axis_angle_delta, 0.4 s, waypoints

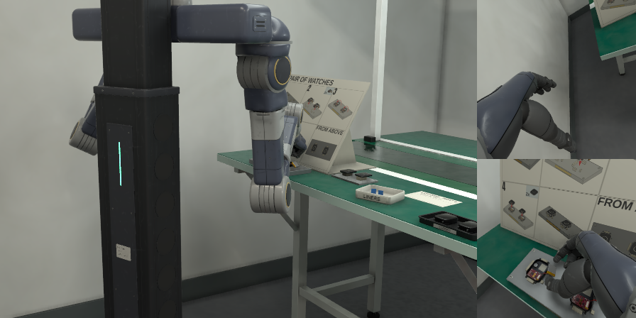R 479 -6 40, 13 63 -77, 98 -19 0, 17, tips 15 24 124, 15 69 126, 7 43 74, -10 40 66, -22 39 59. L 376 419 140, 0 0 -100, -100 0 0, 96, tips 15 12 123, 21 -106 124, 4 -106 125, -13 -107 122, -28 -104 102. Base. Camera -1082 -975 411, 79 57 -21, 58 -81 0

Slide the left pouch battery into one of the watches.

right position: 0.4 0.4 -1.2; rotation: -0.06 0.03 1.00 1.7; gripper: 1.7; thumb: 0.0 0.0 0.0; index: 0.0 0.0 0.0; middle: 0.0 0.0 0.0; ring: 0.0 0.0 0.0; little: 0.0 0.0 0.0
left position: 0.0 0.0 0.0; rotation: 0.64 -0.77 -0.05 0.1
base: 0.0 0.0 0.0
